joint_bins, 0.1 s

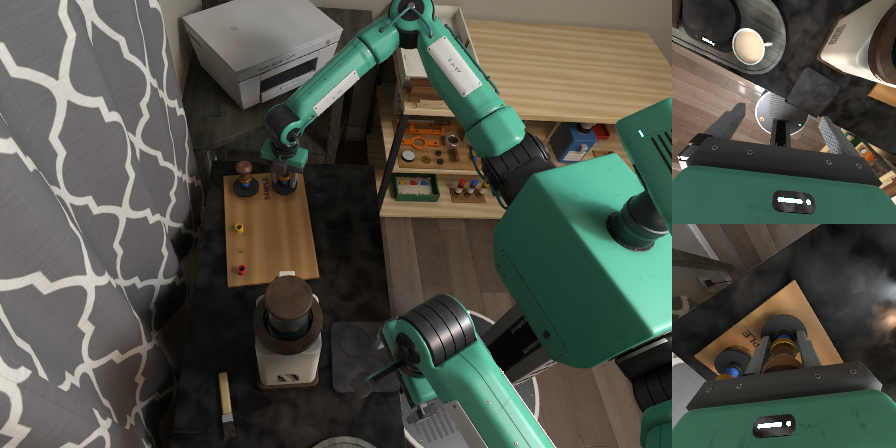R joints -34 111 9 101 -77 61 -38, 492 -551 40, 0 -1 -100, -81 58 0, 38. L joints 113 29 -88 106 -67 97 -102, 496 72 290, 0 0 -100, 0 -100 0, 110. Torso joints 631. Camera 717 192 1000, -27 -49 -83, -93 35 10

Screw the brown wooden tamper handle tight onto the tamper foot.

129 131 125 128 131 125 169 68 128 128 128 128 128 128 128 255 128
